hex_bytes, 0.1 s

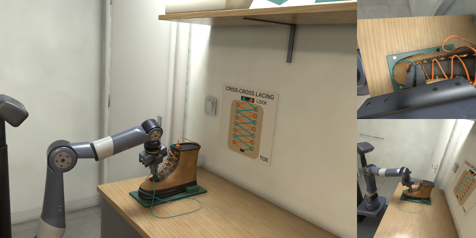R -71 525 1359, 5 90 43, 74 -32 59, 4. Base. Camera 642, 1 21 98, 100 -6 0

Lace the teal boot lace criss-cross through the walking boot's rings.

7E18027FE80181D7FEFF6800800800
